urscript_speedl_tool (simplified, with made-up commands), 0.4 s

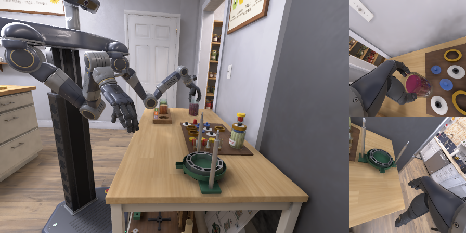R -170 197 552, 0 100 0, 82 0 -57, 96, tips 15 -12 123, 21 106 124, 4 106 125, -13 107 122, -28 104 102. L 157 220 1201, 1 100 0, -83 1 -56, 55, tips 15 -10 124, 24 -80 125, 6 -80 125, -10 -42 56, -22 -41 51. Base. Camera 406, 1 28 96, 100 -5 0

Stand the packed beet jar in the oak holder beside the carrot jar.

right: speedl(in_tool([0.000, 0.000, 0.000, 0.00, 0.00, 0.00]), a=5)
right: rq_move(0)
right: set_thumb([0.000, 0.000, 0.000])
right: set_index([0.000, 0.000, 0.000])
right: set_middle([0.000, 0.000, 0.000])
right: set_ring([0.000, 0.000, 0.000])
right: set_little([0.000, 0.000, 0.000])
left: speedl(in_tool([-0.138, 0.150, 0.016, 0.00, 0.00, -0.28]), a=5)
left: rq_move(148)
left: set_thumb([0.000, 0.000, 0.000])
left: set_index([0.000, 0.000, 0.000])
left: set_middle([0.000, 0.000, 0.000])
left: set_ring([0.000, 0.000, 0.000])
left: set_little([0.000, 0.000, 0.000])
set_base([0.000, 0.000, 0.000])
